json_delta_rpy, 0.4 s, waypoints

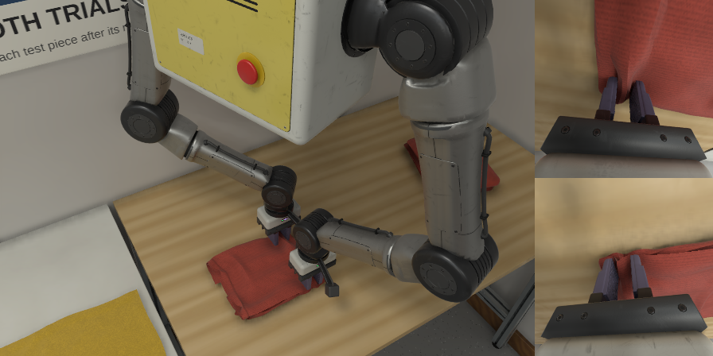R 84 -79 22, 1 0 -100, -94 33 -1, 21. L 134 60 22, 0 -1 -100, -94 33 0, 22. Base. Camera -492 -436 998, 55 47 -70, 65 -76 0

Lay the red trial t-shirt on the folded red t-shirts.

{"right": {"position": {"x": -5.6, "y": 0.4, "z": -2.0}, "rotation": {"roll": -0.2, "pitch": 0.4, "yaw": -0.1}, "grip": 0.10}, "left": {"position": {"x": -4.1, "y": 1.7, "z": -2.0}, "rotation": {"roll": 0.6, "pitch": 0.1, "yaw": 0.0}, "grip": 0.10}, "base": {"forward": 0.1, "left": 0.0, "turn_left": 0.0}}
